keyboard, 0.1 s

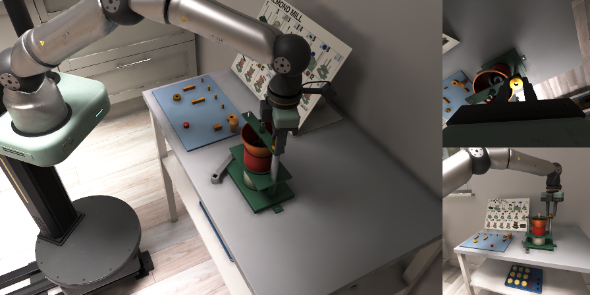R 120 598 610, 0 100 0, 6 0 -100, 27. Camera 806, -1 71 71, 100 1 0

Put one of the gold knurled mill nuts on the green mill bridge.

> z15
